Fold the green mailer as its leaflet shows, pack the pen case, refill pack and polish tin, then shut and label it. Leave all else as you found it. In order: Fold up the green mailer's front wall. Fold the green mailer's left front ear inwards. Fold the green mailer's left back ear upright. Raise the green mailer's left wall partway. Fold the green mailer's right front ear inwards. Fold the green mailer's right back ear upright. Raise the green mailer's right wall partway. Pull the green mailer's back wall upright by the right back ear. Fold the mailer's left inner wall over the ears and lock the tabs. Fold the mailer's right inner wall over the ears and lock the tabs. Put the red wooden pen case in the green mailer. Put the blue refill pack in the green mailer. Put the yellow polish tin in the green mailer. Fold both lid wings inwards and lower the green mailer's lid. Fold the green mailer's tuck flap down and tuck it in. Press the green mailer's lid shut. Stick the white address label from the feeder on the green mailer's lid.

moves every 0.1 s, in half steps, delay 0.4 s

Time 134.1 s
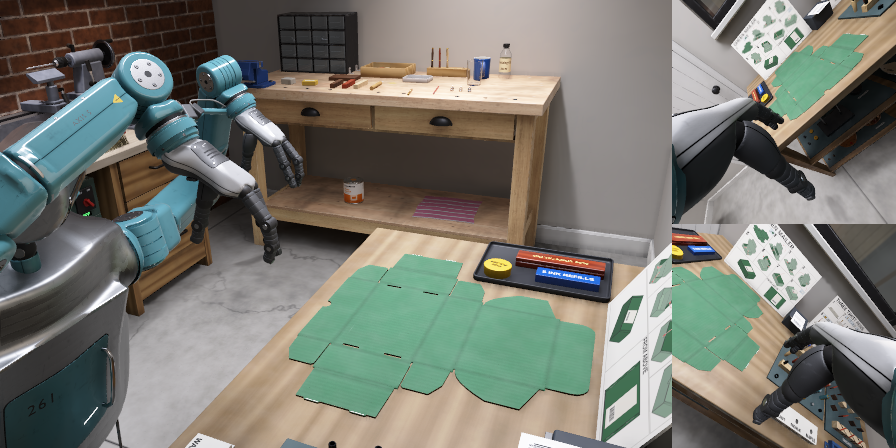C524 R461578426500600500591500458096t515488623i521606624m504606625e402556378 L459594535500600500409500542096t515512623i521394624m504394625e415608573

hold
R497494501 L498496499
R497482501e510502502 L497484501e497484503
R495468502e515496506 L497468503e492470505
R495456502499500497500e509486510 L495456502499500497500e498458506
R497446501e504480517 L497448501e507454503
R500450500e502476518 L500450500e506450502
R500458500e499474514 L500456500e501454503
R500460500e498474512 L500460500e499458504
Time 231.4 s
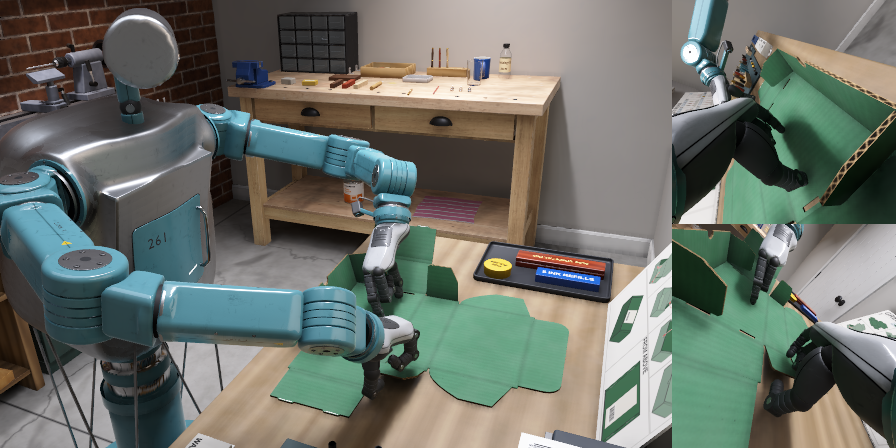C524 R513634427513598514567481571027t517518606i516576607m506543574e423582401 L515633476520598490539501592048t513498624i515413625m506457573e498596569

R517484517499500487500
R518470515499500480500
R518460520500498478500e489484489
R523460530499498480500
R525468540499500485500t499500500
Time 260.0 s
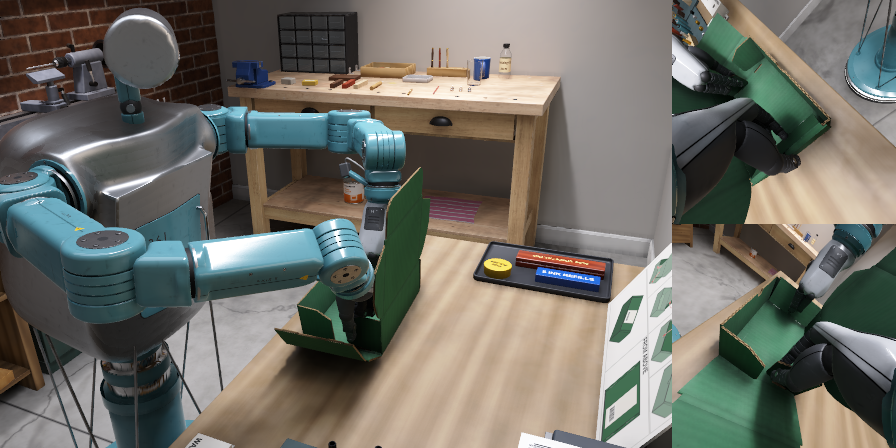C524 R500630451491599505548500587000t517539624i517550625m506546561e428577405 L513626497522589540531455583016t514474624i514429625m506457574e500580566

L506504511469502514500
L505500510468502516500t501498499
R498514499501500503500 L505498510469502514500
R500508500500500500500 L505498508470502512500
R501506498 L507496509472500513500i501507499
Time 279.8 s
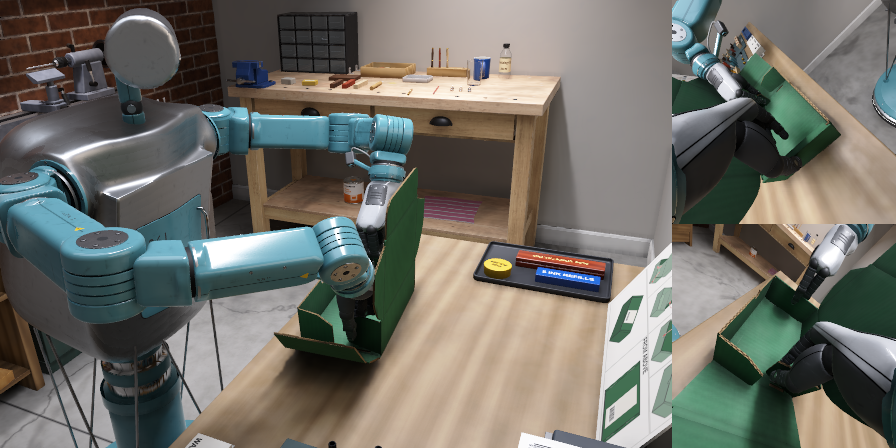C524 R500630451491599505548500588000t517536624i517551625m506545563e428577405 L510619496510599511535487593021t515478624i516428625m506456574e499585579

R484432496504490480500t499487500i499516500m500500505 L491504479
R477424482504488478500t499487500i499516500m500497506 L498502495
R463430462504488478500t499493500m500499506
R458444443503490482500t499498500m500501504
R457460428502492484500m500501504e435498464
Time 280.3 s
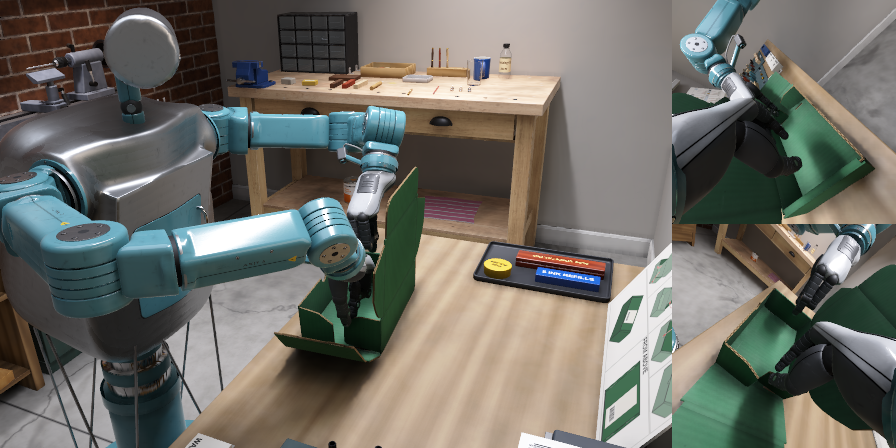C524 R498620451499600506544495589005t516531624i516558625m506545564e425574402 L506613486508600496534501594021t515478624i516428625m506456574e500584577

R461476418503492486500e437502469
R466488412502494488500
R476496430501496492500m500500502
R488500465 L500500500
Rm500500501
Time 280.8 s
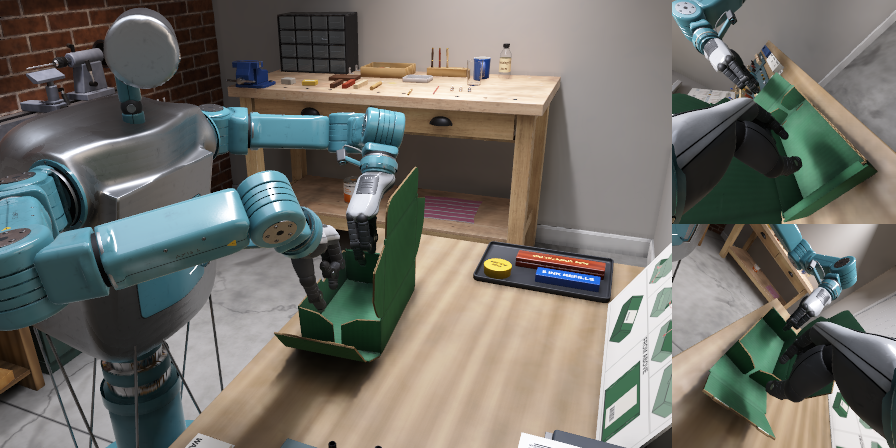C524 R489605438517598509534485593020t515522624i515571625m506544572e409571393 L506613486508600496534501594021t515478624i516428625m506456574e500584577

hold
hold
hold
hold
R497498501
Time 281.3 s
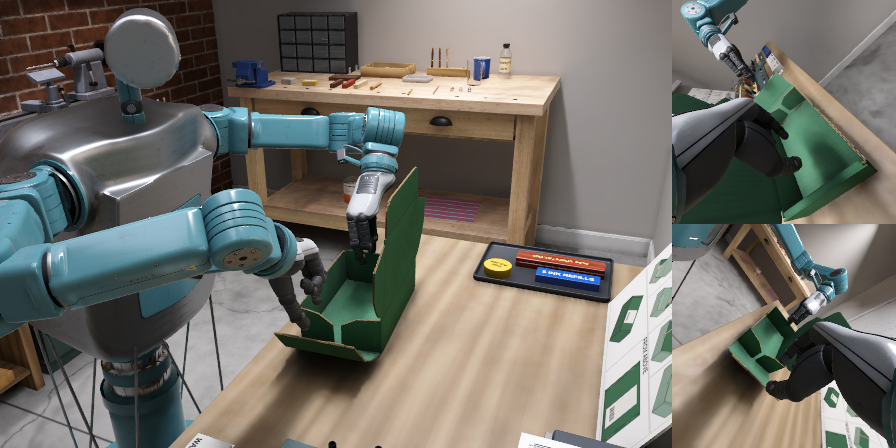C524 R484604426522597511531483594020t515522624i515571625m506544574e400573389 L506613486508600496534501594021t515478624i516428625m506456574e500584577

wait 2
R499500502
hold
R500500500
R497504490503498497500 L502518501
R491508479504498495500 L501540503
R489512472505500493500 L501552503
R489512472507500494500 L501552503
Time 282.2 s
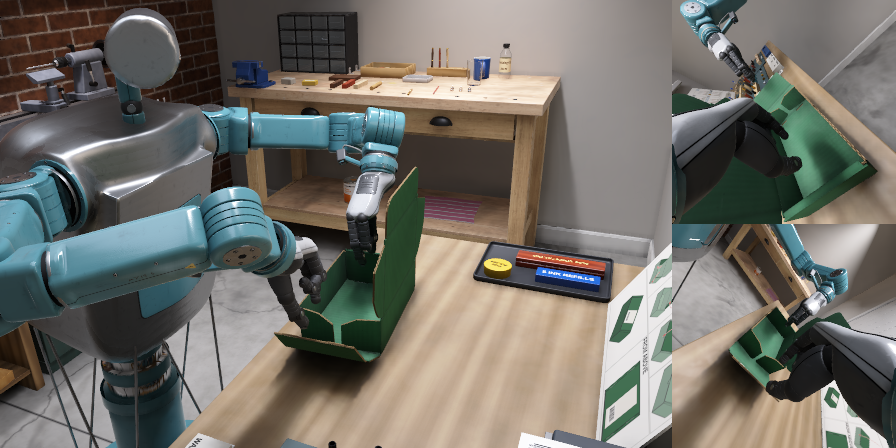C524 R484603426522597510531483594020t515522624i515571625m506544574e400573389 L506613486508600496534501594021t515478624i516428625m506456574e500584577

R490512475507498494500 L501550503
R490512475507498494500 L500548504
R490516477507498492500 L499540502
R491518479509498493500 L499532502
R494522483509498493500 L500534500
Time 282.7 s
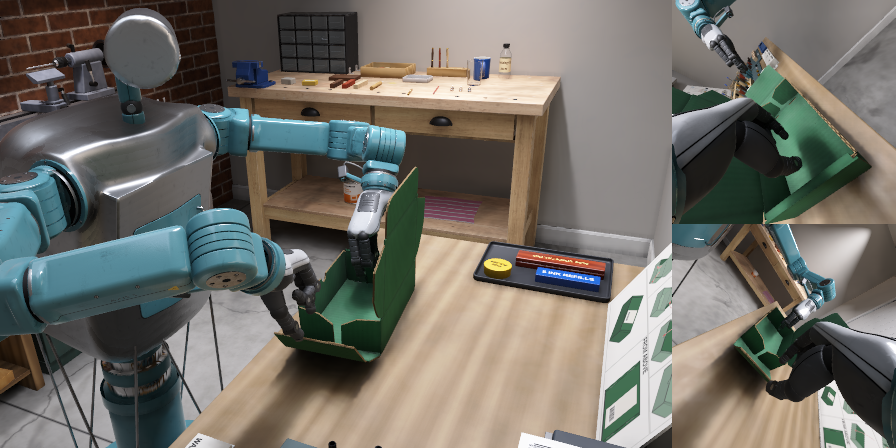C524 R482606421526595515529478593020t515522624i515571625m506544574e396575387 L506623486508600496534501594021t515478624i516428625m506456574e499589578

R496528488511498494500 L500540500
R498530495510498495500 L499534502
R503532497510498495500e498512499
R506532500510496495500 L502534501501502503500t501501501e499508504
R506528502510496497500 Lt501495500i500505499m500500499
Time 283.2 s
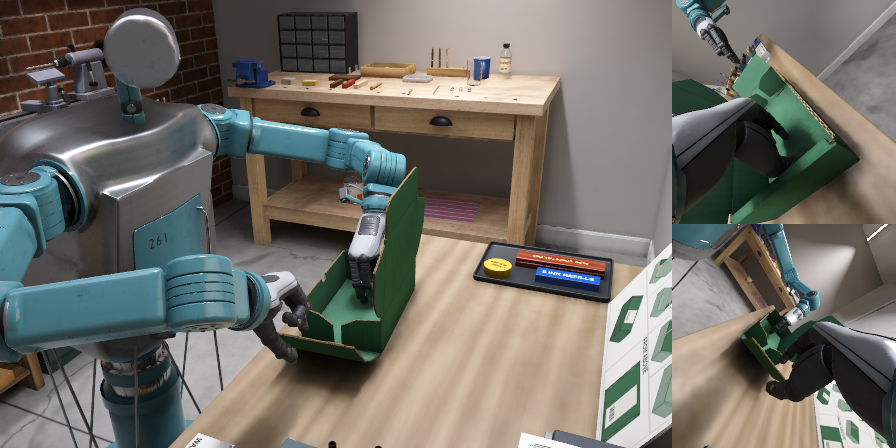C524 R480610416532592522526469592020t515522624i515571625m506544574e392580386 L506633487508600495534502594021t515478624i516428625m506456574e498595579

R505528504510498497500 Lt502490499i501510498m500500497
R508530507511498498500 Lt502485497i502515497
R517520528513496501500 Li501511498m500500497
R525508553515496506500e526528510 Lt500501501i498491502m500500502
R530498567516498508500e532530512
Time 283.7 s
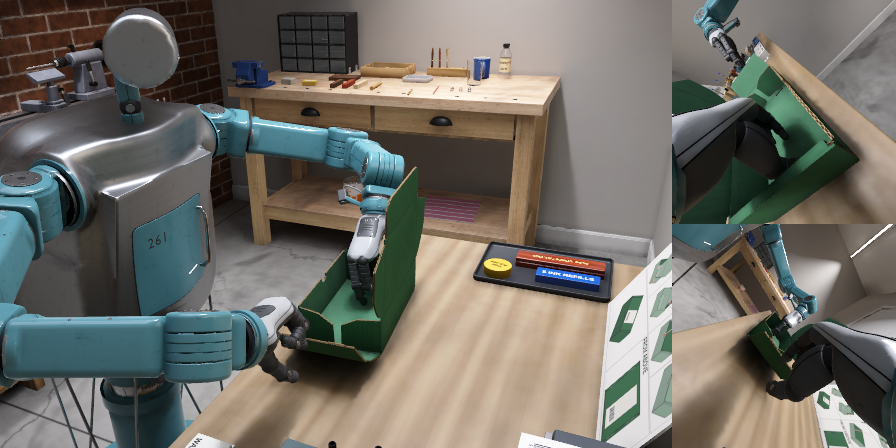C524 R480617416535588532521459589020t515522624i515571625m506544574e392584387 L506633487509600496534501594022t515479624i516429625m506456574e498594579

R532494573520498510500i500501500e534536518 Lt501501502
R530494565522498509500e532544521 Li499490502m500500501
R526504555524498505500e527550524 Li499491501m500500501
R520504547520498504500i499501500e522544521 Lt501500501i500493501
R520500542516498504500e521534519 Li500494501
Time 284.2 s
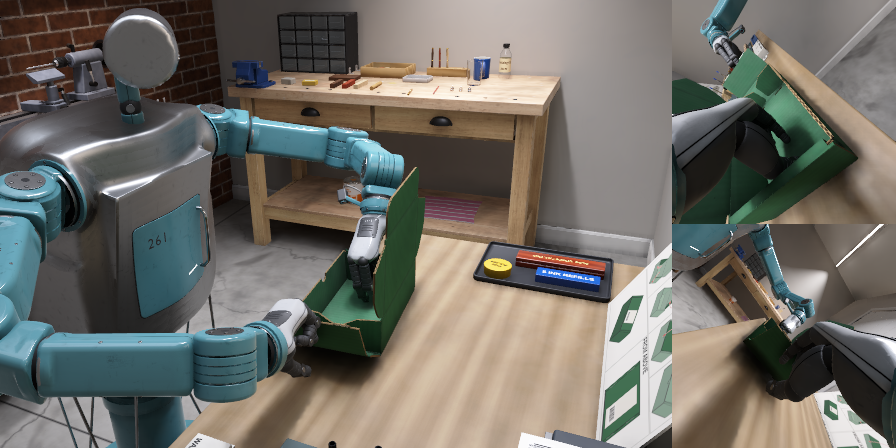C524 R484621427532584544520449583020t515522624i515571625m506544574e397591389 L506633487509600497534499594016t515477623i516436624m506456573e498594579

R517498539512500502500i499502500e516524515
R516498532508500501500
R510500519504500500500
R507504509i500505501 Li500497500
Li499498500
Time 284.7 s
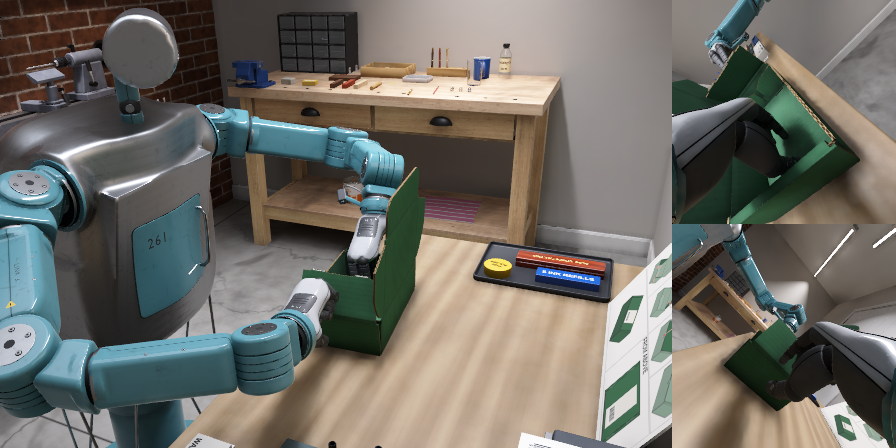C524 R489620442527576560522435573020t515522624i515570625m506544574e404602394 L506633487509600497534500594022t515478625i515428625m506456574e498594579

Ri500505501 Lt501499500
Li499499500
R506504502i499504501
R506506507497500501500i499504501
R506506511495500502500 Lt502498501i500500501
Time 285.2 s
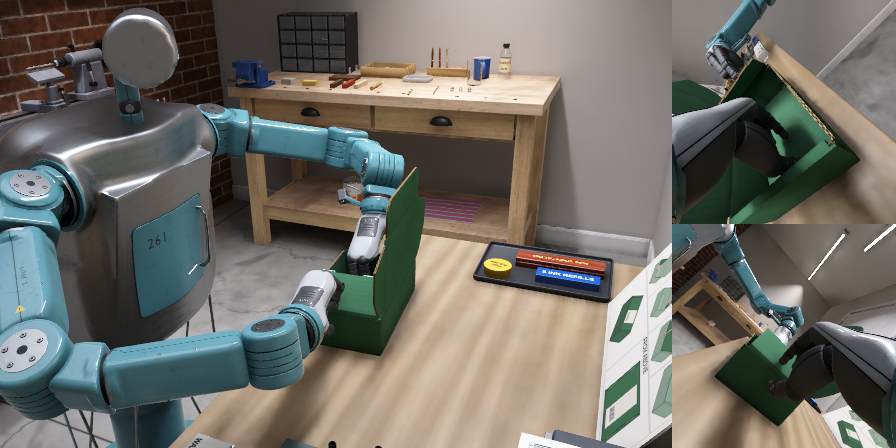C524 R491619447527573563522432570020t515522624i515570625m506544574e406604396 L506633487509600497534500594022t515478625i515427626m506456574e498594579

R509506514490500505500
R511508517484500507500 Lt502497501i500501500
R511510521475500510500i500501500
R512508520465502512500
R511508517460502514500i501499500
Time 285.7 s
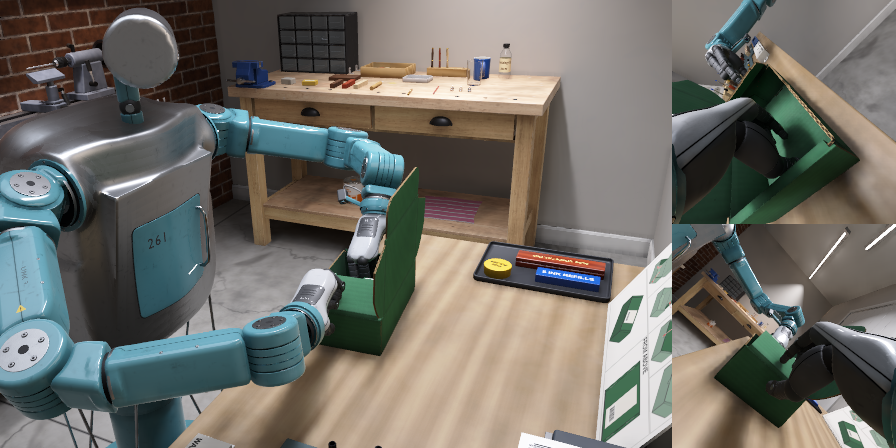C524 R491619448527573562522432570021t515522624i515573626m506544574e406604396 L506633487509600496535500594022t515479624i515427625m506456574e498594579

R510512513457502516500i501498500 Lt502497500i500501500
R509514510455502517500i501497500e536440507
R509514510452502518500 Li500502500
R507514509450504517500i500498500
R508516507452504518500
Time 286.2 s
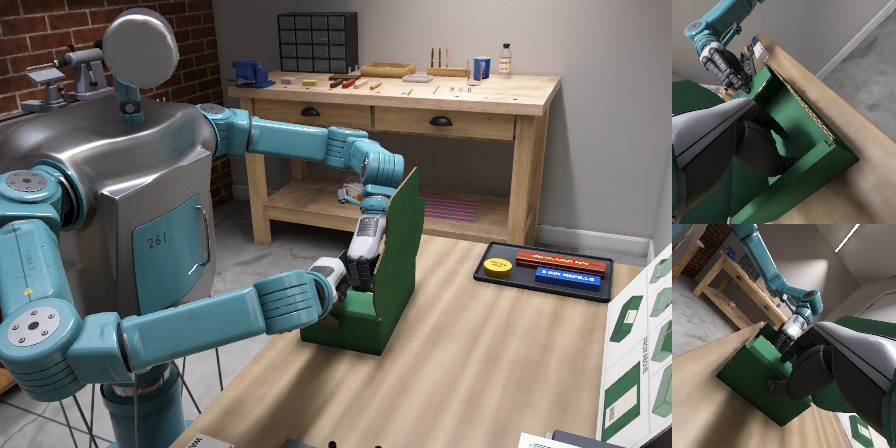C524 R493620453520589541528455585022t515522624i515574626m506544574e411596396 L506633487509600497534500594022t515478625i515427626m506456574e498593579

R507514505457502516500 Li500502499
R506512502465502512500
R504508500480502507500i499499499 Lt502496500i500502500
Lt502497500
Li500499500
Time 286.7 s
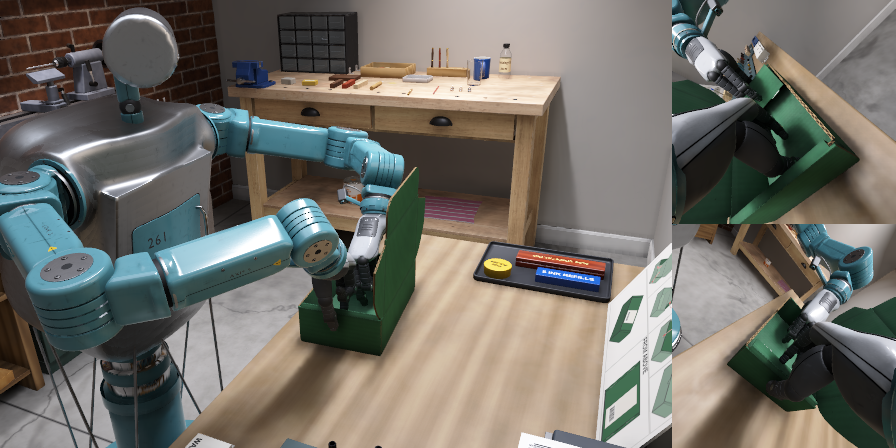C524 R493624454505600498534500594020t515522624i515571626m506544574e422581400 L506633487509600496534500594022t515478625i515428626m506456574e498593579

R504504500 Li500499500
R504506500497500503500t500503500i500499500
R506512500484500507500t501507499i501495500m500500498
R506516500475500510500 Li500499500
R507518498468502511500t501507499i501495500m500500497e535472537
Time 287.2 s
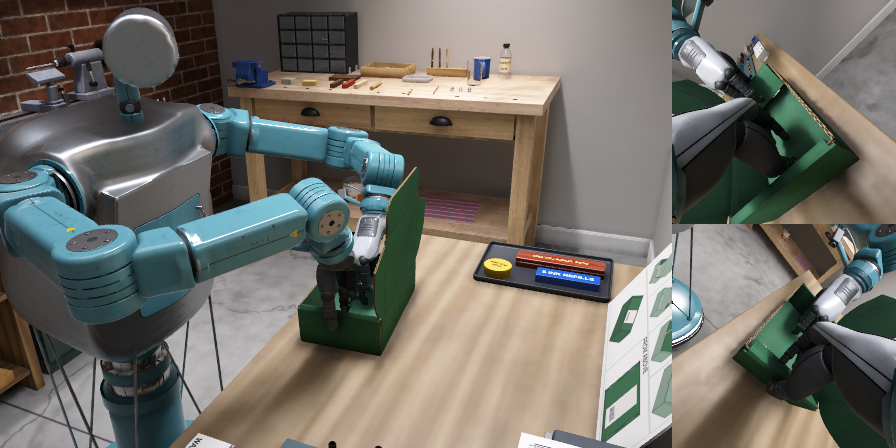C524 R493625453499598482535517592020t515522624i515571625m506544574e427577404 L506633487509600497534500594020t515478624i515430625m506456574e498593579

R506518496468502511500t500508499i500495499 Li500498500
R503512497480502507500t500508499i500494499m500500498 Li500498501
R502508494492500503500t500509498i501493498m500500498
Rt500510498i501492498
R502506494t500510498i501491498
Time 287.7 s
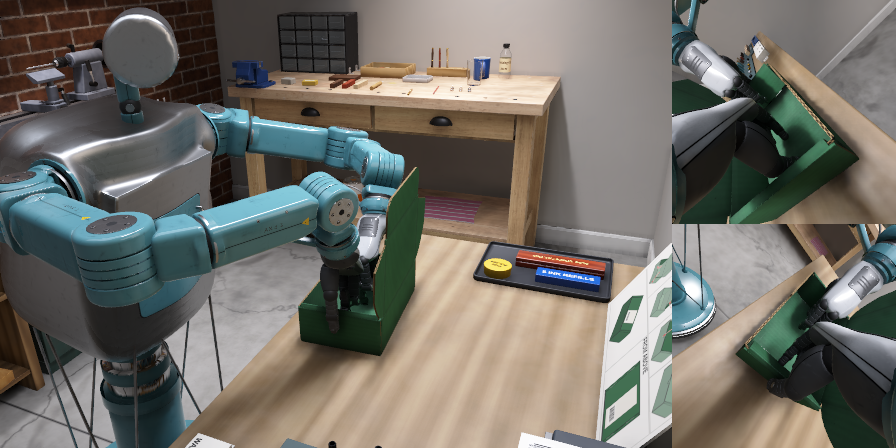C524 R494627453493594466534534588014t516526624i516566625m507544572e432573409 L506633487509600497534500594020t515478624i515429625m506456574e498593579

R500504494502500501500t500510498i501490498m500500499
R501502492504500500500t501511497i502488497
R501502492507500498500t501511497i502486496m500500498 Li500497500
R501502492507500498500t501512497i502484495
R503500493510500497500
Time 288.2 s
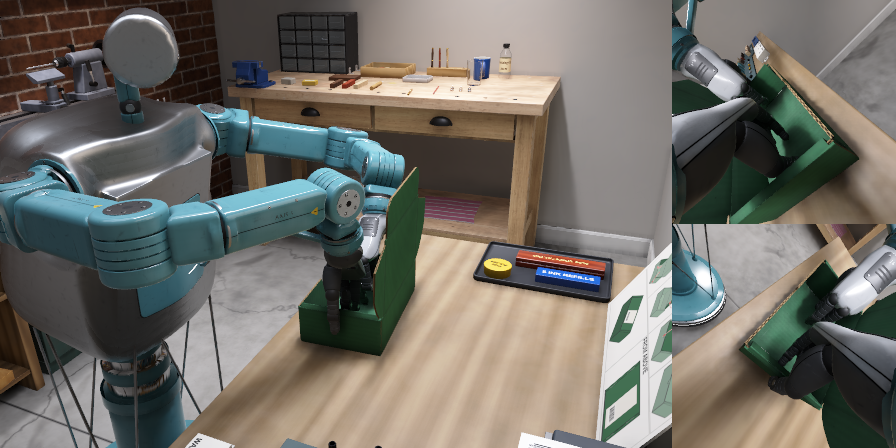C524 R493628452490590458533543584010t515529624i516565625m507544570e435571412 L506633487509599496534500594020t515478624i515430625m506456574e498594579

R503500493515500495500t501512497i502482494m500500499 Lt502498501
R501500492523498492500t502513496i503480494
R499500491530498490500t501514495i503480493m500500499
R500500489532498489500t501516495i503480493
R500500489535498488500i503479492m500500499 Li499499501
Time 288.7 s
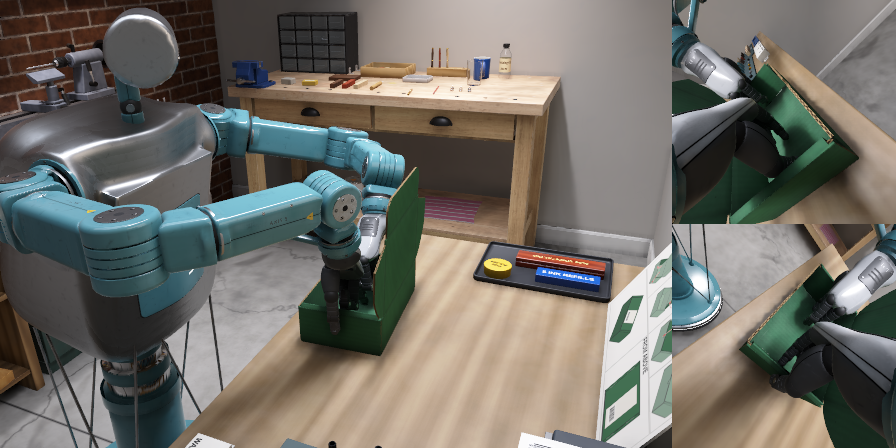C524 R493627452492593463534537586007t515533623i516565625m507544568e432573410 L506633487509600496534500594020t515477624i515429625m506456574e498594579

R500502489537498489500t502516495i504478492
R500502489532498489500t502517494i504477491m500501499
R501504492517500494500t502518493i504476490 Lt502498500i500499500
R501504496507500498500t503519493i505475490m500500499
Rt503520492i503474488m500500499
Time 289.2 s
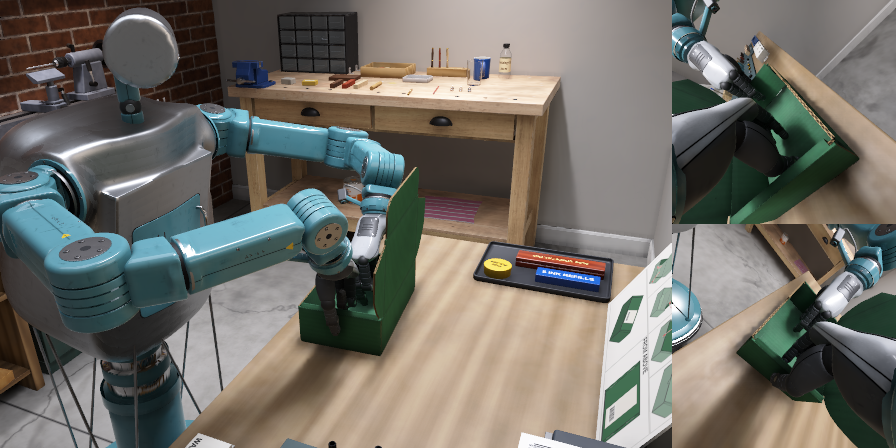C524 R493627451501599488535511593003t515535623i515562625m507544566e424580402 L506633487509600497534500594021t515478625i515428625m506456574e498593579

Li499500500
R504504495503500499500t504522491i505474488
R503502493512500496500t504523490m500500499e488504491
R504500491519500495500i505473487
R504498491522500493500
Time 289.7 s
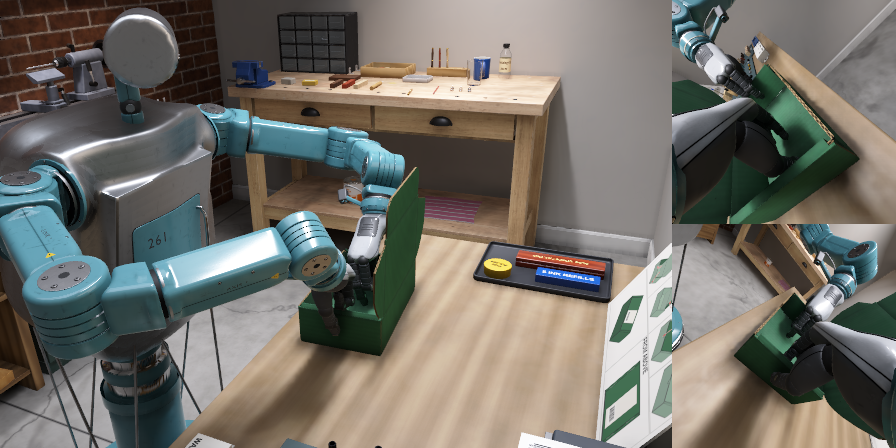C524 R493627451506600503534495594001t515536623i516560625m507544565e420585399 L506633487509600496534500594021t515478624i515428626m506456574e498594579

R503498493521500491500
R503496493518500492500
R502496494515500495500
Rt504521492i504471486m500500499 Li500500499
Lt503497500
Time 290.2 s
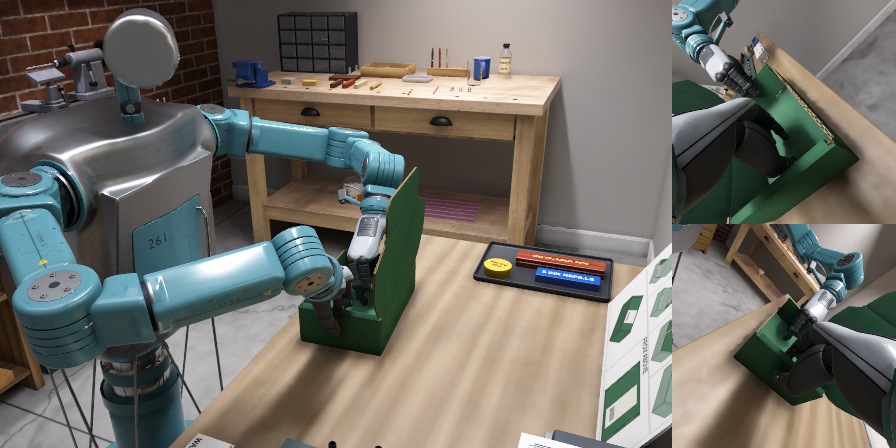C524 R493627451510599514533483593000t515537622i517561625m507545563e417587397 L506633487509600496535500594021t515478624i515428626m506456574e498594579

R503496497503500499500
hold
Li500500501
R503498497497500501500t503514495i502480492
R504498500488500504500t500503499i500495499
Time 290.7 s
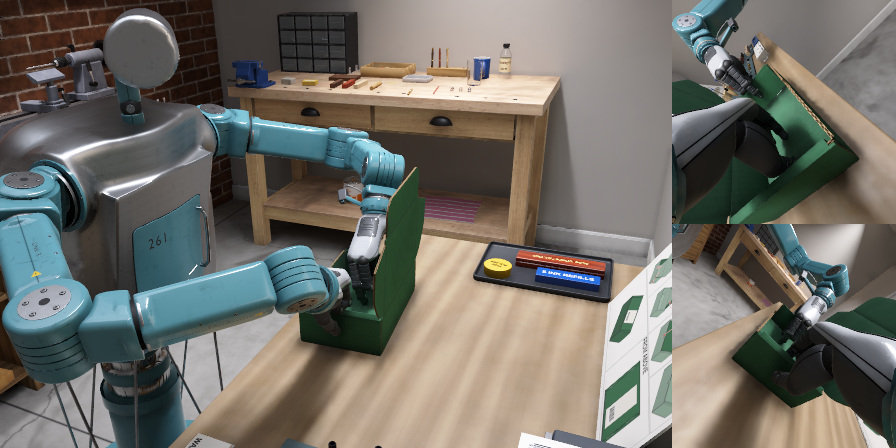C524 R493627450514596523532474591000t515538622i517561625m507545563e414591396 L506633487509600497534500594020t515478624i515429625m506456574e498594579

R506500502477500508500t500499500i500501500
R507502503472500511500t500499500i501501500 Lt502497501
R509504505467502513500t500499500i501501500
R508504507460502514500t500498500i501501500
R507506509457502516500t500492500i500506499m500499503e545450533
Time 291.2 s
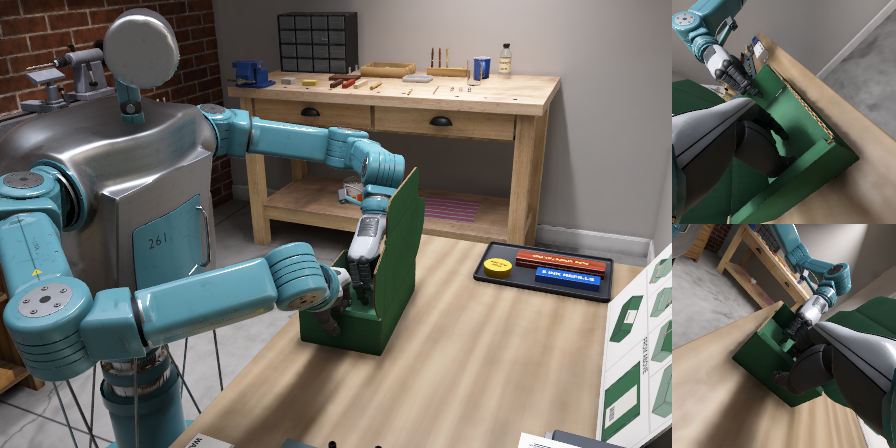C524 R493626450513597520532477592001t515537623i516562625m507545562e415590396 L506633487509600496534500594020t515478624i515429625m506456574e498594579

R508508507457502516500t500487500i499508499m500499507
R507510505460502514500t500488501i498508499m500499509
R505514504465502512500t500494501i498506500
R504516501470502510500m499500505
R504514500477502508500 Li501499500
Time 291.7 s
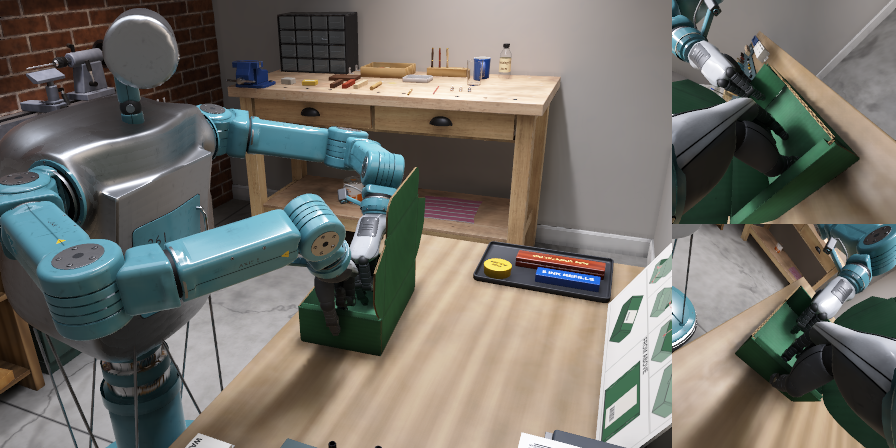C524 R493626451501599487534512593008t515532623i517566626m507544563e425579402 L506633487509600497534500594020t515478625i515429626m506456574e498594579

R504512500483500506500
Ri500499500m500500501 Lt501498500
R503506499497500501500i500498500
Ri500497500
Ri500496500 Li499500500
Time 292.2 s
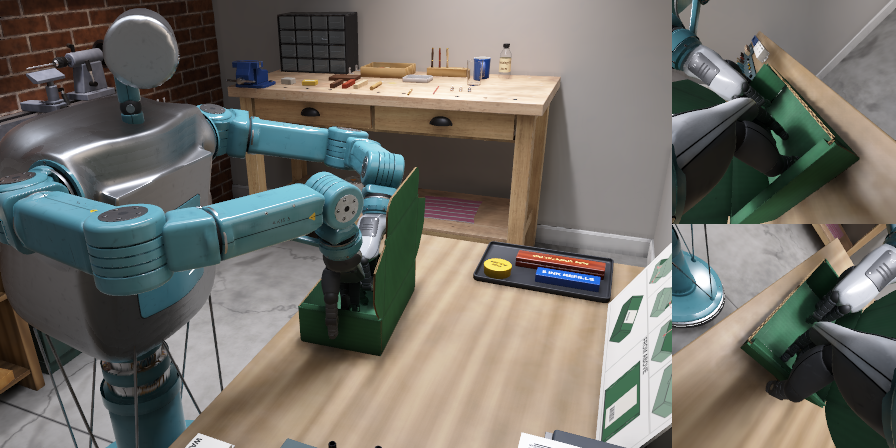C524 R493629451490590458533543584023t515522624i515576625m506543573e434572412 L506633487509600497534500594020t515477625i515429626m506456574e498594579

Rt500503500i501500500 Lt501498500
Rt500504500
R503502497t500504500
R503502497t500504500
Rt500504500i500500501
Ri500501500
Rt500503500
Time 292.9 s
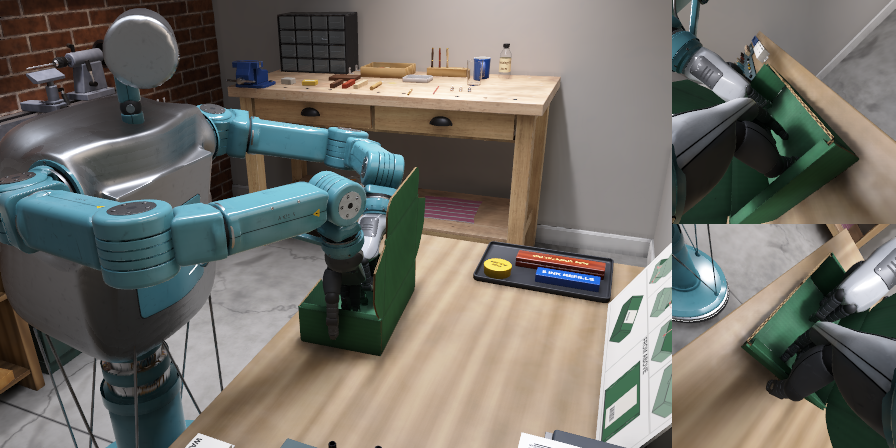C524 R493629451489588454533547582020t515525624i515577625m506543574e435572413 L506633487509600497534500594021t515478624i515429625m506456574e498594579

Rt500503500i500499500
Rt500499500
Rt501510497i501486498m500500499
Rt502522492i503475494m500500497
Rt503528488i504470491
Rt502524490m500500497 Lt502497500
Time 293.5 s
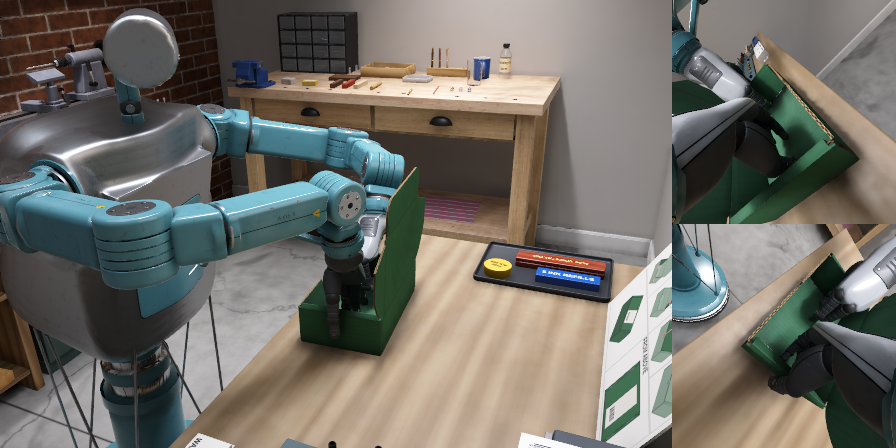C524 R493629451489588454533547582016t515530624i515578625m506543574e435572413 L506633487509600496534500594021t515478624i515429625m506456574e498594579

R504502501499500502500t502523490i503476492m500500497 Li500499500
Rm500500497
Rm500500497
Rm500500497
R503500503
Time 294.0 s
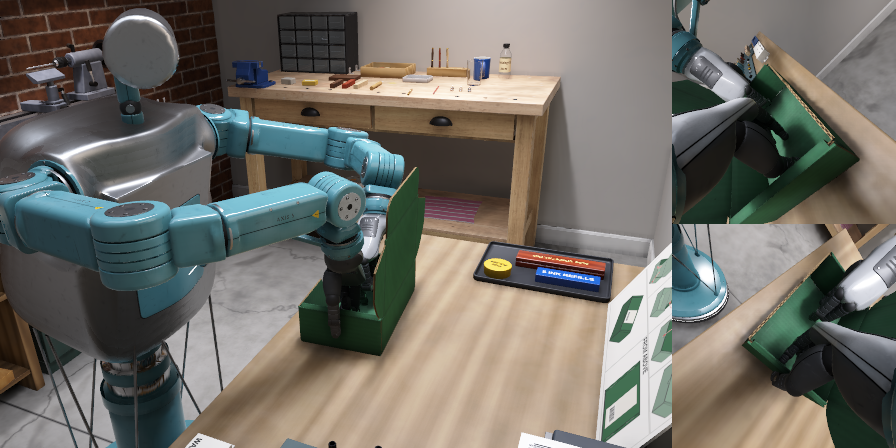C524 R493629451489588455533546582004t516537622i517569624m506543571e435572413 L506633487509600496534500594021t515478624i515429625m506456574e498594579

Rt502522491m500500497
R504500501 Lt502496501
hold
Ri502476492m500501498
R503500503
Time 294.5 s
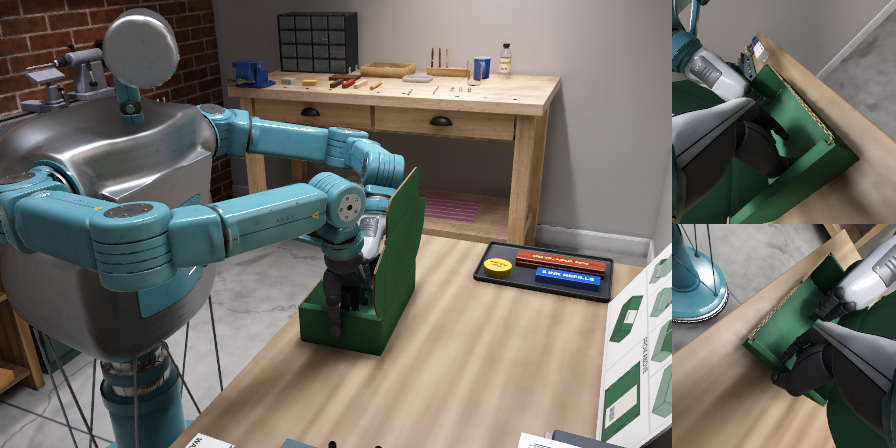C524 R493629450489589455533546583003t516538622i517569624m506543566e435572412 L506633487509600496534500594021t515478624i515429625m506456574e498594579

hold
R504500501
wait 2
R504498501503500499500 Lt502497500
R503496499508500497500
R501496498512500496500 Li500501500
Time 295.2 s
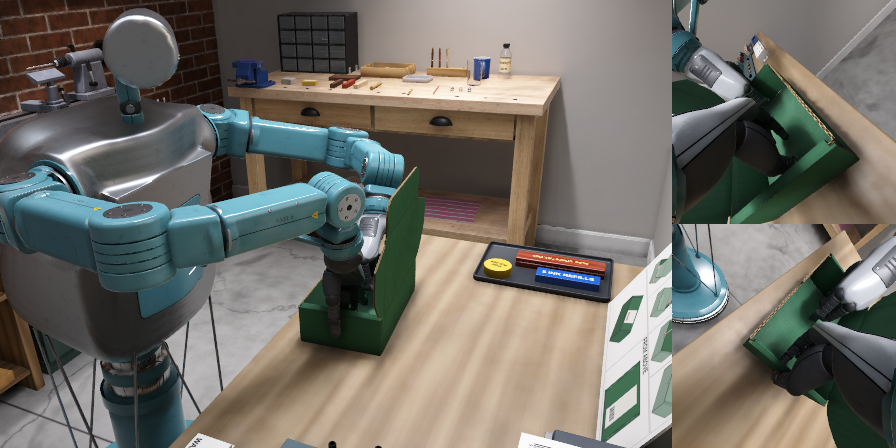C524 R493629450489589455532546583003t516538622i515569624m506544563e435572412 L506633487509600497534500594020t515478625i515428625m506456574e498593579

R503496499515500495500t503523490i504475491m500501500
R503496499515500495500e483502483
R501496498516498493500
R501496496517498494500t503525489i504476491
R501498496517500496500
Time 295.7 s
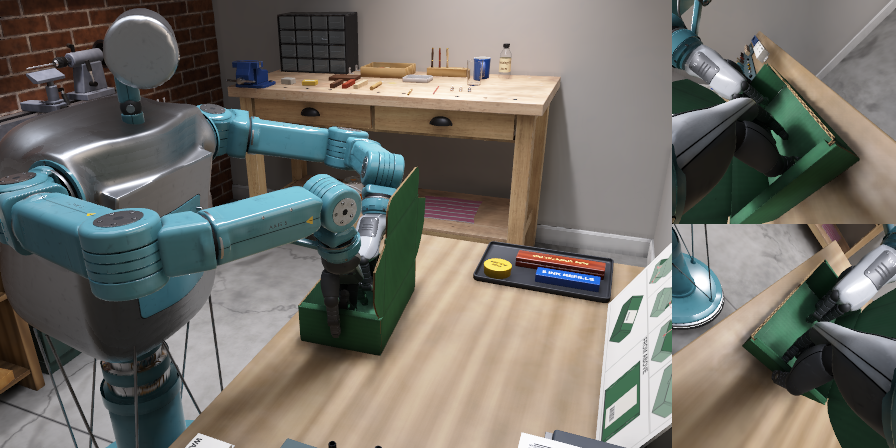C524 R493629450491592463533538586002t516539622i515567624m506544563e433573410 L506633487509600497534500594021t515478625i515429625m506456574e498594579

R503498497510500497500
R503498499 Lt502497499
hold
hold
R504502501497502501500t502522490i503481493 Lt502496500
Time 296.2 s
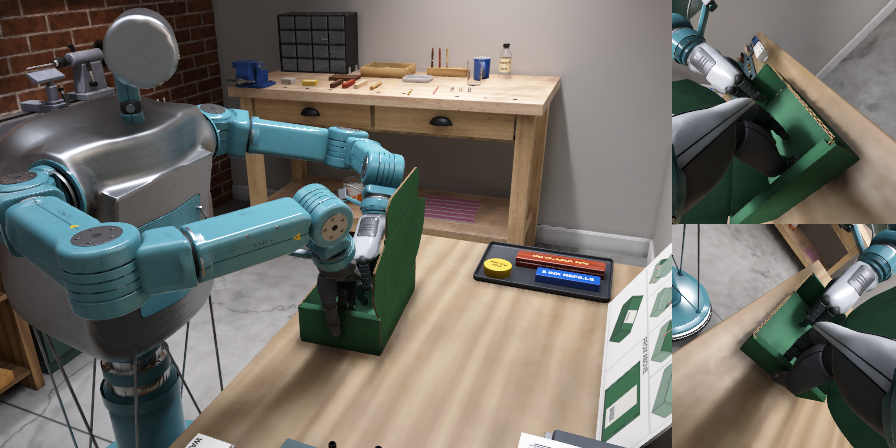C524 R493628451497597476534523591001t516539623i515564624m506546562e428576405 L506633487509600497534500594020t515478625i515429625m506456574e498593579

R504506506495502502500t501515494i502488496
R504508506490500505500t501511496i502492498
R506510507487500506500t501508497i501496499 Lt502495501i500499501
R506516507490500505500t501507498i501498500
R504520506492500505500t500507498i500500501
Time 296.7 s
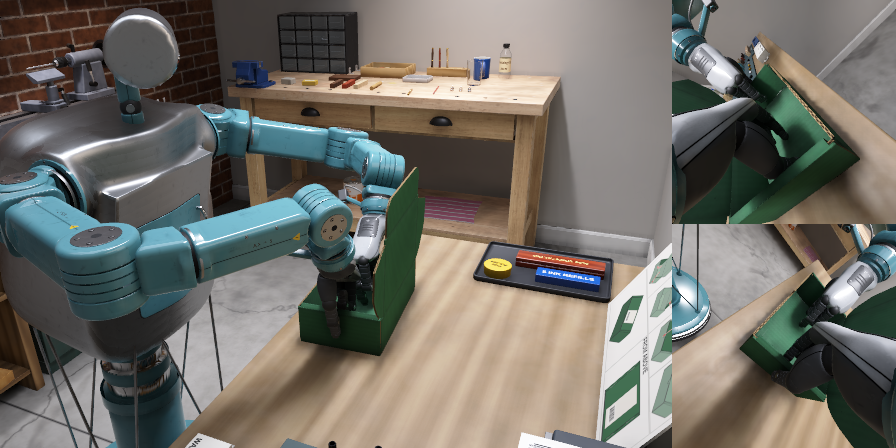C524 R493628451496597475535525590001t516539623i515564624m506546562e428576405 L506633487509600496535501594021t515478624i515429625m506456574e498594579

R503520503
R504518501t501510497i500499500
R502516501t501509497i500499499
Rt501508498
hold
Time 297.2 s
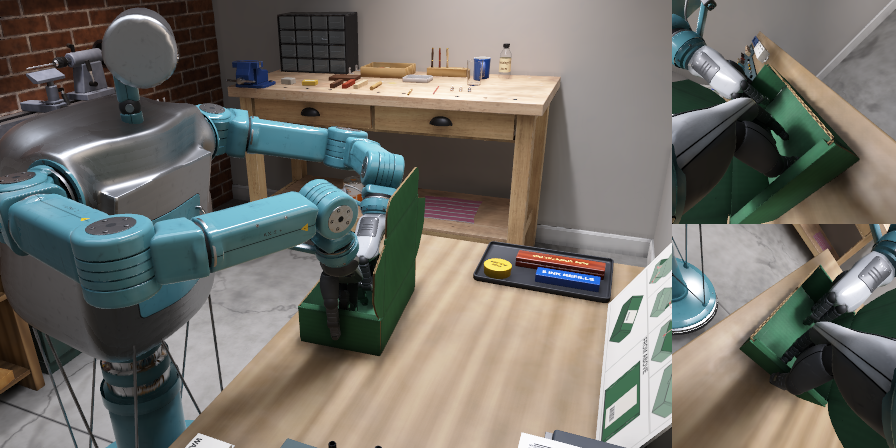C524 R493630451493594467534534588005t515534624i516564624m506545563e431575408 L506633487509599496534500594020t515478625i515429626m506456574e498594579

Rt501515496i500497500
Rt502521492i501490498 Li499499500
Rt504530487i503481494
Rt504530486i503480493
R503508503499500502500t504531486i503480492
R503508503 Li500498500
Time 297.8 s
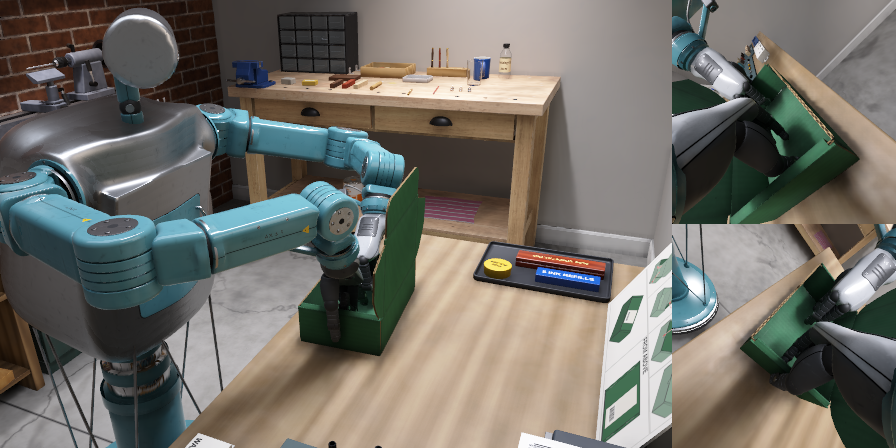C524 R493630451493594467534534588005t515534624i516564624m506545563e431575408 L506633487509599496534500594020t515478625i515429626m506456574e498594579

hold
R503506503t504529487
R504506501
R502504501
R503502499
